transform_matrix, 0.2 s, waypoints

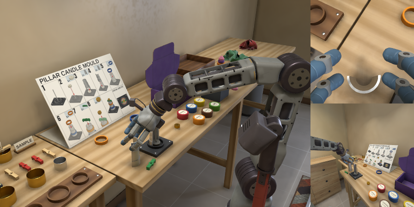R 668 265 104, 52 31 -80, 51 -86 0, 53, tips 18 -34 147, 18 34 146, -18 35 146, -18 -34 146. Base. Camera 55 976 695, 52 -74 -43, -82 -58 0
matrix: 0.687 0.507 0.521 0.668 0.402 -0.862 0.308 0.265 0.605 -0.003 -0.796 0.104; gripper: 0.053; thumb: 0.018 -0.034 0.147; index: 0.018 0.034 0.146; middle: -0.018 0.035 0.146; ring: -0.018 -0.034 0.146
base: 0.000 0.000 0.000

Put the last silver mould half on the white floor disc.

matrix: 0.683 0.514 0.519 0.668 0.408 -0.858 0.313 0.265 0.606 -0.003 -0.796 0.104; gripper: 0.000; thumb: 0.018 -0.006 0.139; index: 0.018 -0.002 0.134; middle: -0.018 -0.001 0.134; ring: -0.018 0.002 0.134
